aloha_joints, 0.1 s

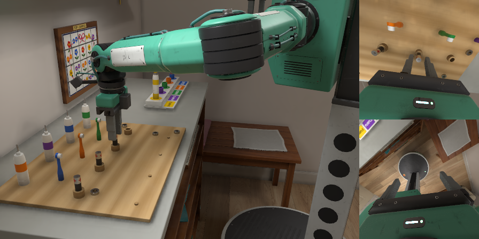R joints 117 45 -75 137 -51 98 -83, 302 -157 337, 0 0 -100, 0 -100 0, 110. L joints 85 95 -96 110 86 -79 37, 413 575 63, 0 0 -100, 38 -93 0, 31. Torso joints 644. Base. Camera -154 1152 426, 49 -79 -38, -85 -53 2
[1.481, 1.660, -1.680, 1.922, 1.507, -1.378, 0.653, 0.29, 2.043, 0.793, -1.305, 2.397, -0.897, 1.708, -1.444, 1.00, 0.644, 0.000, 0.000, 0.000]

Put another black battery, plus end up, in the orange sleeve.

[1.481, 1.659, -1.680, 1.921, 1.508, -1.378, 0.652, 0.00, 2.043, 0.793, -1.305, 2.397, -0.897, 1.708, -1.444, 1.00, 0.644, 0.000, 0.000, 0.000]
